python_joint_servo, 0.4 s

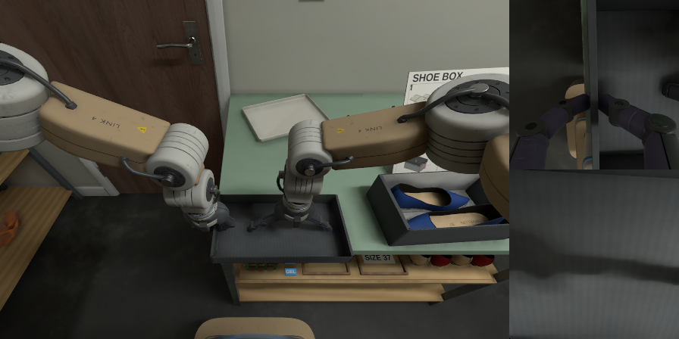R joints 88 1 -117 83 -63 -1 -97, 368 -90 795, 1 -1 -100, 1 -100 1, 126, tips 0 -102 126, 0 102 129. L joints 95 5 -119 103 -60 -13 -82, 361 98 826, 17 -4 -98, 2 -100 4, 3, tips 0 9 145, 0 -10 146. Torso joints 507. Base. Head 0 50. Camera 97 1 1372, 64 0 -77, 0 -100 0
right.servo_j([1.539, 0.016, -2.042, 1.457, -1.106, -0.010, -1.697])
right.gripper.move(0.126)
right.move_thumb(0.000, -0.102, 0.126)
right.move_index(0.000, 0.102, 0.129)
left.servo_j([1.662, 0.090, -2.084, 1.805, -1.042, -0.221, -1.440])
left.gripper.move(0.003)
left.move_thumb(0.000, 0.009, 0.145)
left.move_index(0.000, -0.010, 0.146)
torso.move(0.507)
base.move(0.000, 0.000, 0.000)
head.move(0.001, 0.871)

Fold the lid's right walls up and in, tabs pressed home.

right.servo_j([1.525, 0.009, -2.053, 1.443, -1.098, -0.011, -1.712])
right.move_thumb(0.000, -0.098, 0.129)
right.move_index(0.000, 0.095, 0.134)
left.servo_j([1.662, -0.047, -2.101, 1.696, -1.144, -0.151, -1.391])
left.gripper.move(0.000)
left.move_thumb(0.000, 0.008, 0.144)
left.move_index(0.000, 0.000, 0.141)
